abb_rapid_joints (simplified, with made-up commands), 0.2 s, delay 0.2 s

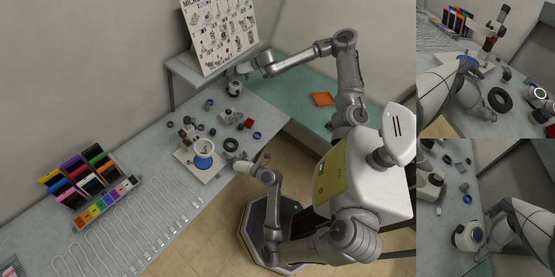R joints 103 99 -125 114 59 -25 25, 616 -530 143, 16 -30 -94, 90 43 2, 102, tips 9 -7 134, 26 111 135, 7 110 136, -11 44 71. L joints 14 12 -61 123 -30 -72 119, 495 -88 49, 40 -77 -50, -89 -46 -1, 64, tips 10 4 134, 16 -106 135, 7 -47 80, -11 -44 71. Torso joints 684. Base. Camera 501 491 995, 13 -54 -83, -94 -34 7
T_ROB_R: MoveAbsJ [102.5,98.6,-125.4,113.8,58.6,-25.4,25.0], v10, fine, tool0;
T_ROB_R: g_MoveTo 101.8;
T_ROB_R: Set_thumb [9.1,-7.4,133.8];
T_ROB_R: Set_index [25.9,110.6,135.5];
T_ROB_R: Set_middle [6.8,110.5,135.8];
T_ROB_R: Set_ring [-11.0,43.5,71.2];
T_ROB_L: MoveAbsJ [14.3,12.0,-61.1,123.1,-30.1,-71.5,118.5], v10, fine, tool0;
T_ROB_L: g_MoveTo 64.3;
T_ROB_L: Set_thumb [9.7,3.9,133.9];
T_ROB_L: Set_index [16.2,-106.2,135.5];
T_ROB_L: Set_middle [6.9,-46.9,79.8];
T_ROB_L: Set_ring [-10.6,-43.5,71.4];
Set_torso [683.9];
Set_base [0.0,0.0,0.0];

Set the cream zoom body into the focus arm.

T_ROB_R: MoveAbsJ [102.3,98.5,-125.2,114.0,57.9,-25.7,25.9], v10, fine, tool0;
T_ROB_R: Set_thumb [9.5,-7.6,134.1];
T_ROB_R: Set_index [25.8,110.6,135.6];
T_ROB_R: Set_middle [6.8,110.7,135.8];
T_ROB_R: Set_ring [-11.0,43.5,71.3];
T_ROB_L: g_MoveTo 64.0;
T_ROB_L: Set_thumb [10.2,4.2,133.9];
T_ROB_L: Set_index [16.4,-105.9,135.8];
T_ROB_L: Set_middle [6.9,-46.9,79.9];
T_ROB_L: Set_ring [-10.7,-43.5,71.0];
Set_base [0.1,0.1,0.0];
